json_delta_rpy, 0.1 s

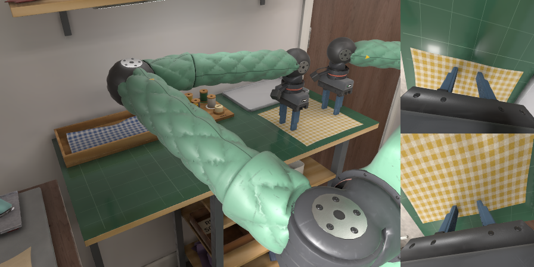R 569 -347 13, 0 0 -100, 100 -2 0, 44. L 569 -149 13, 0 0 -100, 100 -2 0, 44. Base. Camera -142 564 574, 75 -40 -52, -49 -87 -4

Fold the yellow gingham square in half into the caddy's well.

{"right": {"rotation": {"roll": -0.1, "pitch": -0.2, "yaw": 0.0}, "grip": 0.31}, "left": {"grip": 0.30}}
